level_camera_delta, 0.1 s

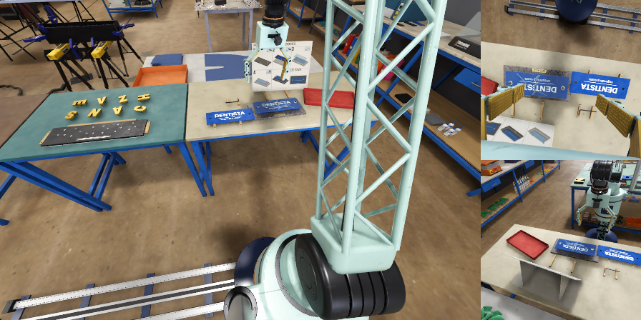R 134 452 846, 0 100 0, -99 0 -15, 176. Base. Camera 1565, 0 81 58, 100 0 0

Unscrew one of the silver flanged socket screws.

hold
